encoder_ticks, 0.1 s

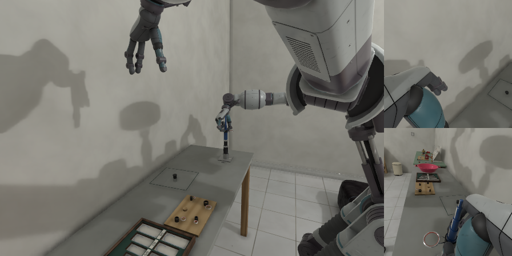R joints 79 55 -63 83 116 -78 -46, 668 -281 207, -36 15 -92, 29 96 4, 10, tips 23 36 134, 27 77 136, 9 56 78. L joints 31 110 17 119 101 -71 35, 543 426 638, 0 0 -100, -100 0 0, 119, tips 21 14 152, 30 -130 154, 6 -130 154. Torso joints 498. Camera -7 860 622, 63 -73 -28, -77 -64 -5
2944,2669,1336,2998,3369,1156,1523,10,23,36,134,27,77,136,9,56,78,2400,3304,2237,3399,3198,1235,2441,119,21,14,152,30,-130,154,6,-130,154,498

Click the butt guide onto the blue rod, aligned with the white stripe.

2941,2668,1336,2997,3367,1159,1520,0,26,49,128,29,63,129,9,56,78,2400,3304,2237,3399,3198,1234,2441,119,21,14,152,30,-130,154,6,-130,154,498
